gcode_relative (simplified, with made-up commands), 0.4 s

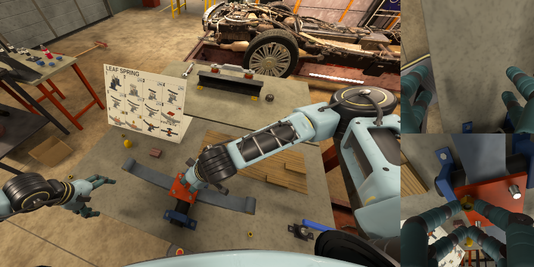R 333 0 163, 27 26 -93, -76 65 -4, 11, tips 18 -13 130, 19 14 131, -19 7 128, -19 -6 128. L 323 335 97, 22 -17 -96, 88 -39 27, 94, tips 18 55 131, 19 -55 131, -19 -55 131, -19 55 132. Base. Head -6 52. Camera 127 -6 664, 62 -6 -78, -10 -100 0

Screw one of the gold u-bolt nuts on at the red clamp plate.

T1 G91 G1 X3.8 Y-11.8 Z0.2 A0.6 B-0.1 C-47.4 S0.0
T2 G91 G1 X0.0 Y0.0 Z0.0 A0.0 B0.0 C0.0 S94.5
